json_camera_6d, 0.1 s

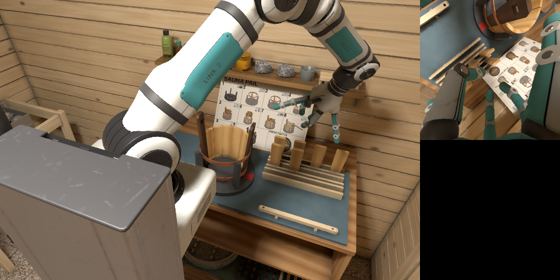R 323 -71 943, -31 52 80, 37 -70 60, 39, tips 0 -27 147, 113 -37 129, 16 22 146, -16 22 146, -113 -36 129. Base. Camera 819, -1 -79 -61
{"arm": {"position": [0.323, -0.071, 0.943], "rotation": [-0.876, -0.481, -0.020, 0.373, -0.704, 0.604], "gripper": 0.039, "thumb": [0.000, -0.027, 0.147], "index": [0.113, -0.037, 0.129], "middle": [0.016, 0.022, 0.146], "ring": [-0.016, 0.022, 0.146], "little": [-0.113, -0.036, 0.129]}, "base": [0.000, 0.000, 0.000]}

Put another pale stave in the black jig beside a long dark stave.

{"arm": {"position": [0.323, -0.053, 0.955], "rotation": [-0.876, -0.482, -0.021, 0.373, -0.704, 0.604], "gripper": 0.039, "thumb": [0.000, -0.027, 0.147], "index": [0.112, -0.037, 0.129], "middle": [0.016, 0.022, 0.146], "ring": [-0.016, 0.022, 0.146], "little": [-0.113, -0.037, 0.130]}, "base": [0.000, 0.000, 0.000]}
